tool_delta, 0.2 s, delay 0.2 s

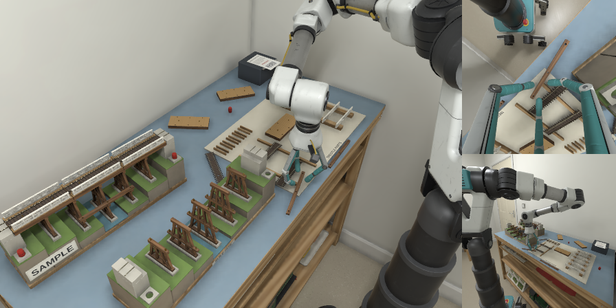R 201 777 795, 5 99 12, -92 0 39, 38, tips 0 -18 200, 25 14 199, -25 15 200. Base. Camera 817, 0 66 75, 100 0 0

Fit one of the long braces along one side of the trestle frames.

R534501496500501500499t500500499i500500500m501500500 B500500500
